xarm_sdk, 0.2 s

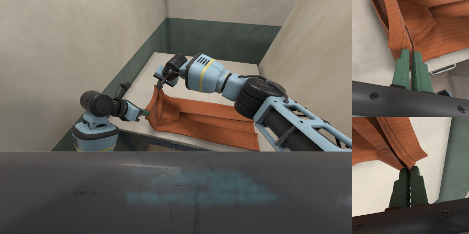R 635 89 281, 45 45 -77, 10 84 54, 4. L 425 135 283, 41 -50 -76, -65 -75 14, 5. Base. Head 0 54. Camera 93 0 714, 58 0 -81, 0 -100 0
right.set_servo_cartesian([635.4, 88.8, 281.1, 145.1, 19.2, 160.1])
right.set_gripper_position(28)
left.set_servo_cartesian([425.5, 135.0, 282.8, 169.9, -39.2, -34.4])
left.set_gripper_position(42)
base.move(0.0, 0.0, 0.0)
head.move(0.0, 54.4)

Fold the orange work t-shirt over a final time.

right.set_servo_cartesian([638.3, 94.8, 281.1, 145.0, 19.3, 160.1])
right.set_gripper_position(6)
left.set_servo_cartesian([428.4, 139.0, 281.8, 169.9, -39.2, -34.2])
left.set_gripper_position(55)
base.move(-3.5, -0.9, -0.5)
head.move(0.1, 54.4)
